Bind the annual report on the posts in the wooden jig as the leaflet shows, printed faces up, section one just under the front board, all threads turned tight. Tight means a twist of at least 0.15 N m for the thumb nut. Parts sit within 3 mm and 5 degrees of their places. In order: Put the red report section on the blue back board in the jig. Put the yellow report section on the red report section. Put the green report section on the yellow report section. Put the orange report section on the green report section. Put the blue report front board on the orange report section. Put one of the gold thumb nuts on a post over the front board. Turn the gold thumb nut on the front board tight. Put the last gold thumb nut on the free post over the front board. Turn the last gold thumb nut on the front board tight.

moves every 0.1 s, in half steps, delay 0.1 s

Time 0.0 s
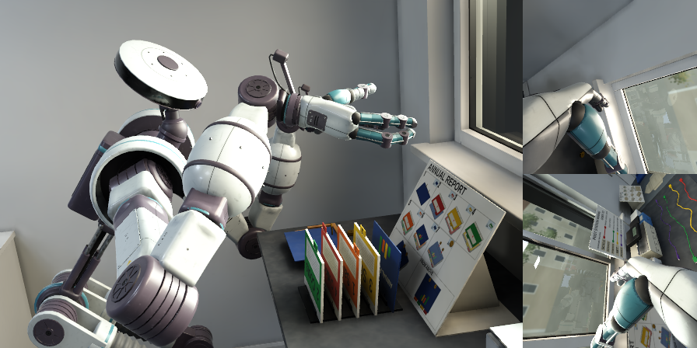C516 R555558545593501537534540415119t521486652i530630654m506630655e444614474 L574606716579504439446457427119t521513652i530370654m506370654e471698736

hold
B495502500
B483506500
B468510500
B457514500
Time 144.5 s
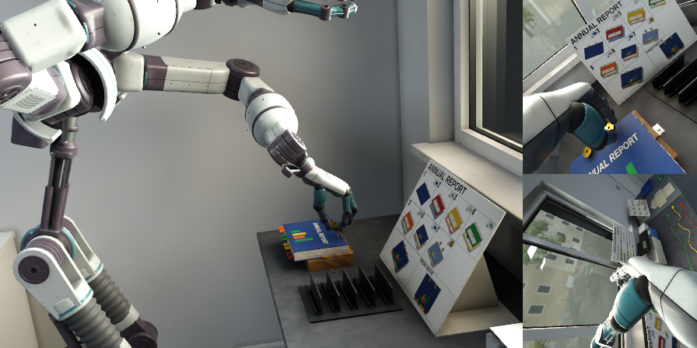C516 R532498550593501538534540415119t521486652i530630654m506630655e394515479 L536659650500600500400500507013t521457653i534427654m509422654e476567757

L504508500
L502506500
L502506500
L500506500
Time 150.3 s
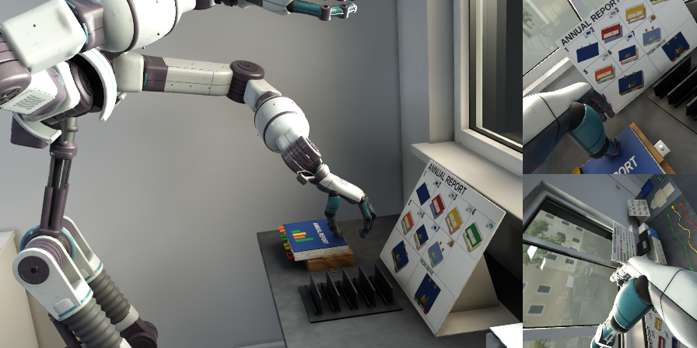C516 R532498550593501538534541415119t521486652i530630654m506630655e394515479 L544663646501600500400501507048t521476653i534408654m509407654e480568749

L496500542e484492535
L514500543e488490529
L536500532t495497499e495492512
L551500517t496494499e504492496
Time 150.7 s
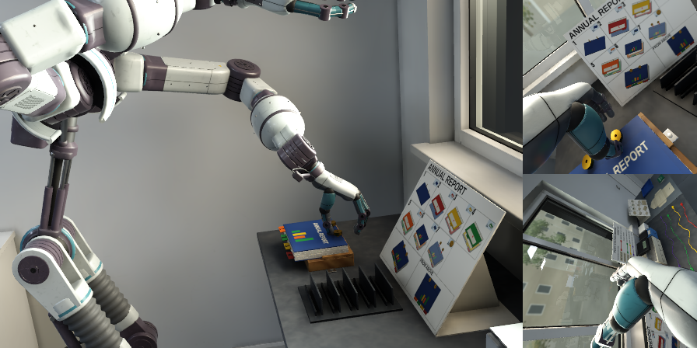C516 R532498550593501538534540415119t521486652i530630654m506630655e394515479 L543663654501600500400500507054t523482654i534408654m509407654e477567756

L554500491t498491499e515496475
L544500465t501492499e520502461
L513498449t502498500e518506459
L479498447t502501500e512508467
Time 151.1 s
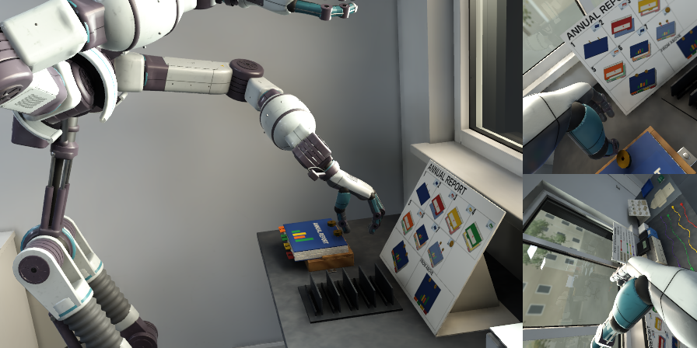C516 R532498551593501537534540415119t521486652i530630654m506630655e394515479 L553663651500600500400500507046t519474653i534408654m509407654e479567752

L456500468e502508492
L450498499e493504516
L459500522e486500533
L474502536e482496537
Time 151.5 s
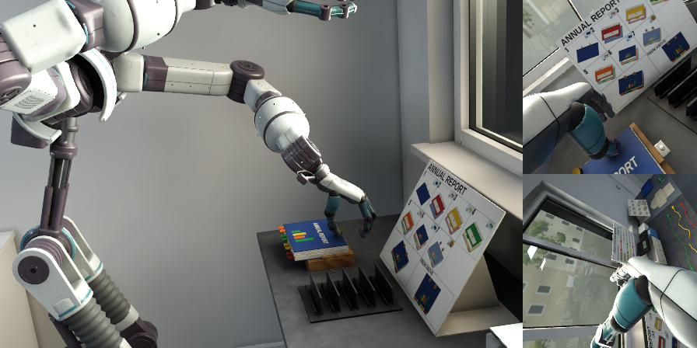C516 R532498550593501538534541415119t521486652i530630654m506630655e394515479 L544663646501600500400501507048t522475653i534408654m509407654e480568749

L496502542t499501500e484492535
L516502543t496501500e488492529
L536502534t495497500e495492514
L549500519t495494500e504492498
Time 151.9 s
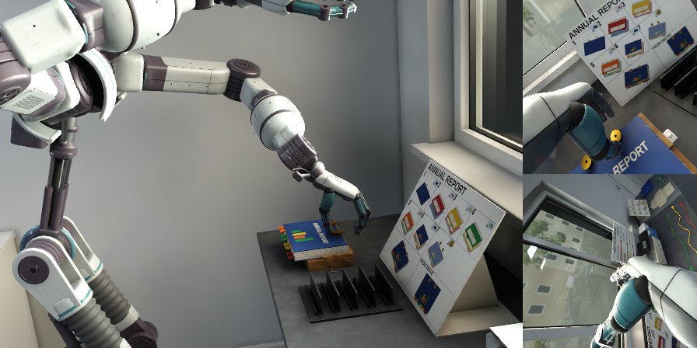C516 R532498550593501538534540415119t521486652i530630654m506630655e394515479 L543663654500600500400500507055t523482653i534408654m509407654e477567756

L550500495t498491500e511496479
L541500476t501493500e516500467
L527496476t502498500
L513498485t502501500
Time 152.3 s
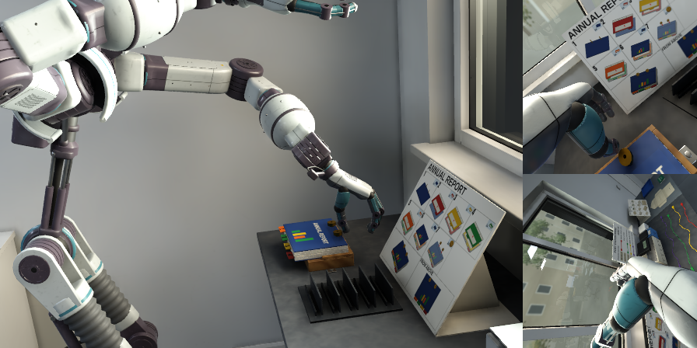C516 R532498551593501537534540415119t521486652i530630654m506630655e394514479 L553663652500600500400500507047t519475653i534408654m509407654e479566753

hold
hold
hold
hold
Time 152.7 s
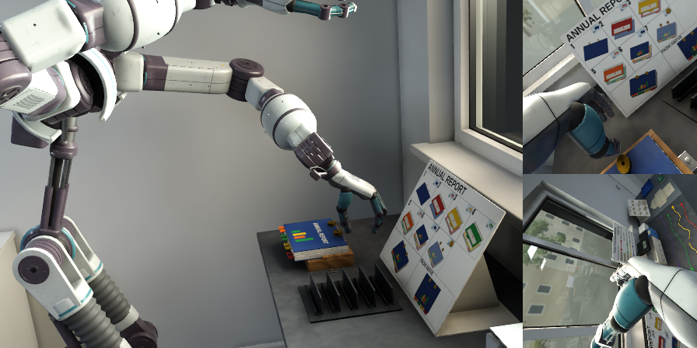C516 R532498551593501538534540415119t521486652i530630654m506630655e394515479 L554663651500600500400500507048t521476653i534408654m509407654e479566750

hold
L500500498
L500500498
L500500498
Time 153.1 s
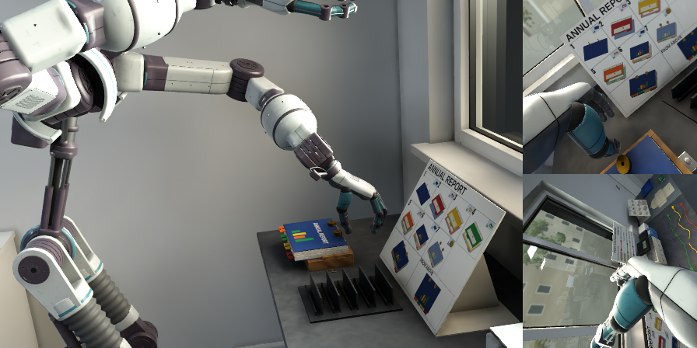C516 R532498550593501538534540415119t521486652i530630654m506630655e394515479 L554663651500600500400500507048t521476653i534408654m509407654e479566751

hold
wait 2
L484500473
L467500452
L454500465e503504490
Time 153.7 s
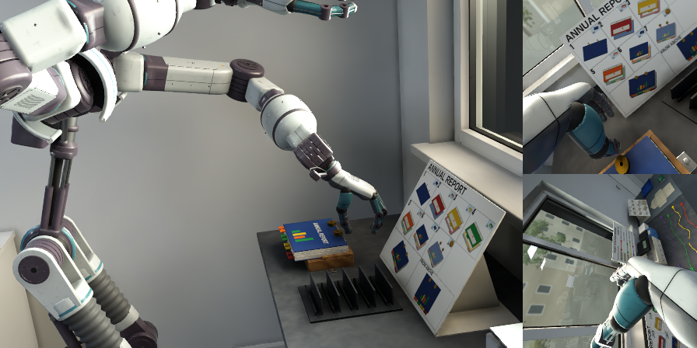C516 R532498551593501538534540415119t521486652i530630654m506630655e394515479 L553663649500600500400500507048t521476653i534408654m509407654e480567749

L450500497500500500500e495498514
L459502522e486498531
L474502538e482498537
L494500540e484492533
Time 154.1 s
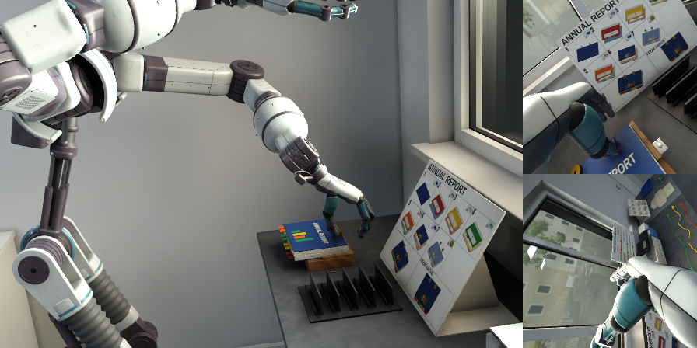C516 R532498550593501538534541415119t521486652i530630654m506630655e394515479 L543663646501600500400501507048t521476653i534408654m509407654e479568751

L514502541e489492527
L536500532t496498499e497492512
L549502519t496494499e504494498
L556498493t498490499e515496475
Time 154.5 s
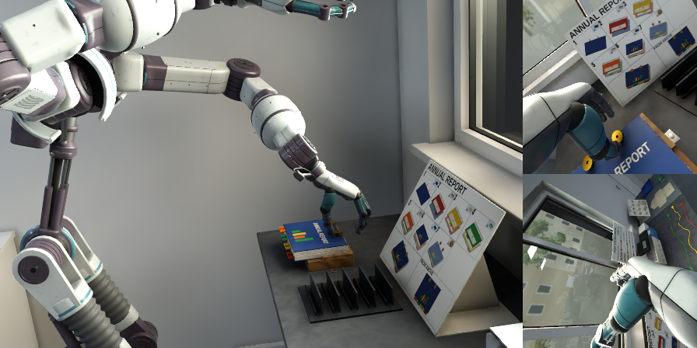C516 R532498550593501538534540415119t521486652i530630654m506630655e394515479 L544663654500600500400500507056t521484654i534408654m509407654e477567756

L544500465t502490499e520502457
L513498447t502494499e519506455
L481498445t502500500e514508465
L456502466t501503501e503510490
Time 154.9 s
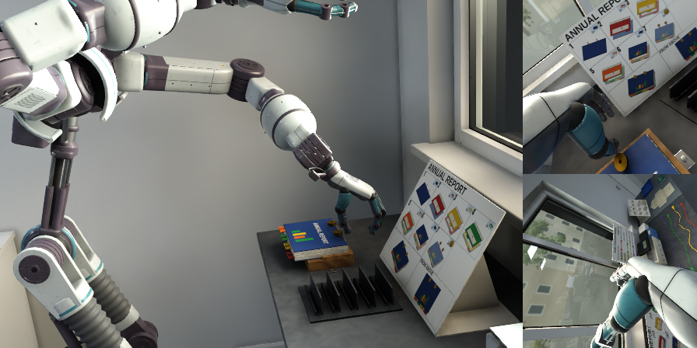C516 R532498550593501537534540415119t521486652i530630654m506630655e394514479 L552663649500600500400500507046t520473652i534408654m509407654e480566749

L450498497t501503501e493504514
L459498522e486498531
L474502538e482496537
L496502542
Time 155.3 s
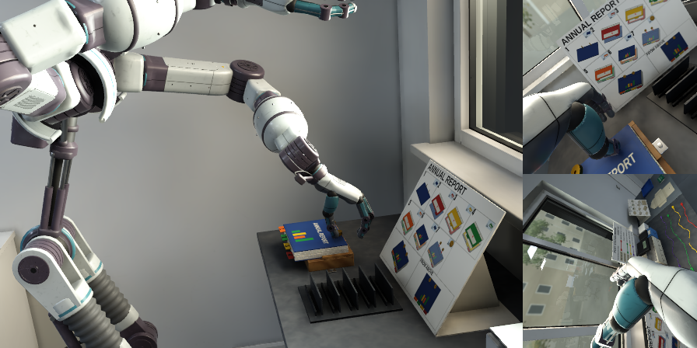C516 R532498550593501538534540415119t521486652i530630654m506630655e394515479 L543663646501600500400501507048t521476653i534408654m509407654e479567751

L514502541
L534502532
L549502519t496494499
L556500493t498490499e517494473
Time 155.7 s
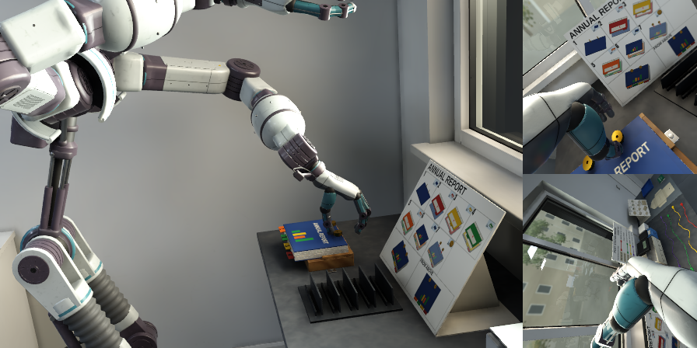C516 R531498550593501538534540415119t521486652i530630654m506630655e394515479 L544663654500600500400500507056t522484654i534408654m509407654e476567756

L546500465t501490499e524496457
L515500447t502494499e521504455
L481498445t502500500e514508465
L456498466e503508490
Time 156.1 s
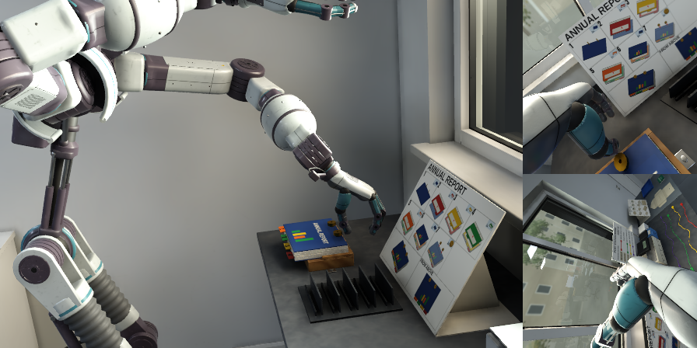C516 R532498550593501537534540415119t521486652i530630654m506630655e394514479 L552663649500600500400500507046t520474652i534408654m509407654e480566749

L450498497t501503501e493504514
L459500522e486500531
L474500538e482496537
L494502540e484494535
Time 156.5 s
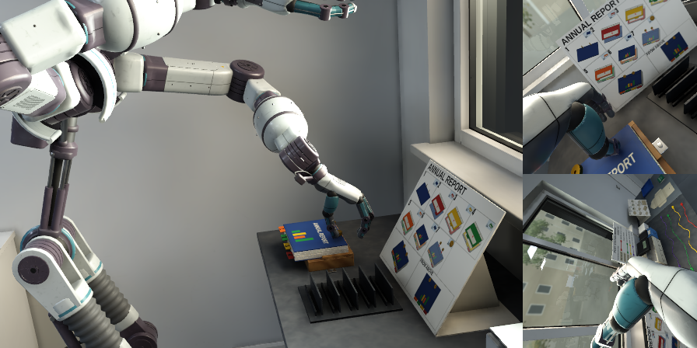C516 R532498550593501538534540415119t521486652i530630654m506630655e394515479 L543663646501600500400501507048t521476653i534408654m509407654e479567751

L514504541e487492527
L536502532e497492512
L551500519t496494499e504494496
L554502493t498490499e515498475
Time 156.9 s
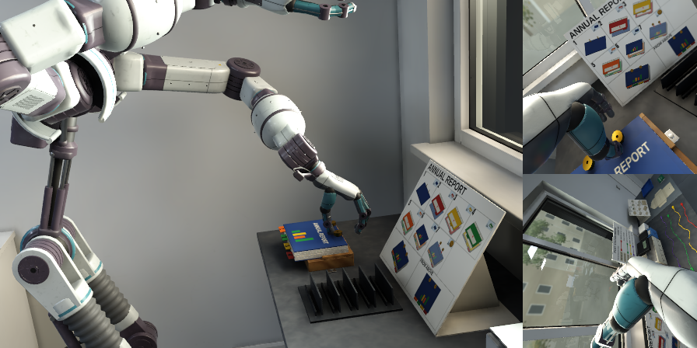C516 R531498550593501538534540415119t521486652i530630654m506630655e394515479 L544663654500600500400500507057t522484654i534408654m509407654e477566756

L546500465t502489499e520500457
L513502447t502495500e519508455
L481496445t502500500e514508465
L456500466t501503500e503508490
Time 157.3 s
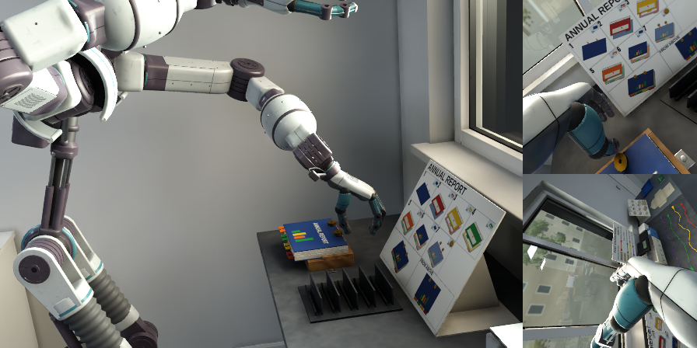C516 R532498550593501537534540415119t521486652i530630654m506630655e394514479 L552663649500600500400500507046t520473653i534408654m509407654e480566749

L452496497e493504514
L459500524e486500531
L474502538
L496500540
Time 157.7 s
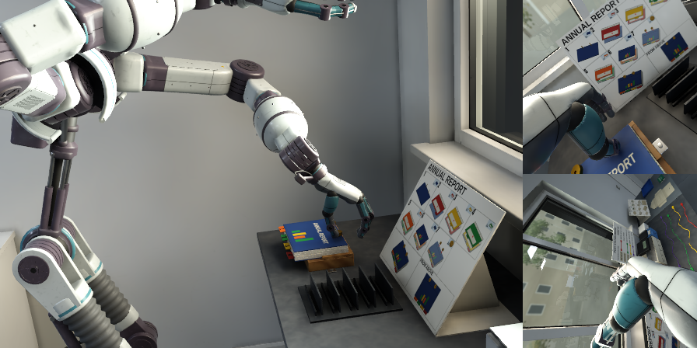C516 R532498550593501538534540415119t521486652i530630654m506630655e394515479 L543663647501600500400501507048t521476653i534408654m509407654e479567751

L514502541t498500500
L534502532t497497500
L549502517t497494500e506490494
L556502491t499490500e516492471
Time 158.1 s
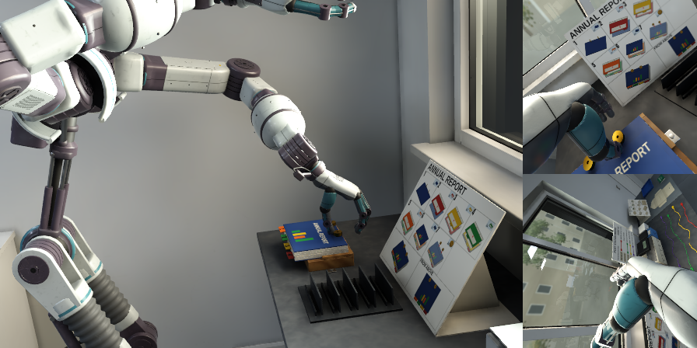C516 R531498550593501538534540415119t521486652i530630654m506630655e394515479 L544663654500600500400500507056t521484653i534408654m509407654e476566756

L546500465t502490500e522500457
L513500447e520506457
L481500445t501500500e514508465
L456498466t501503500e503508490
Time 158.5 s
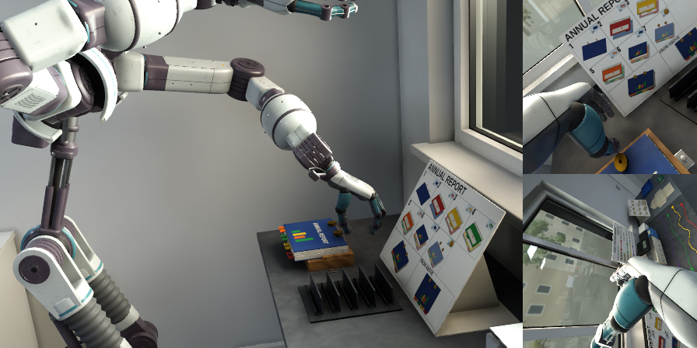C516 R532498550593501537534541415119t521486652i530630654m506630655e394514479 L552663649500600500400500507046t520473653i534408654m509407654e480566749

L450498497e493504514
L459500524e486500531
L476500537e482496537
L496502540e484494533
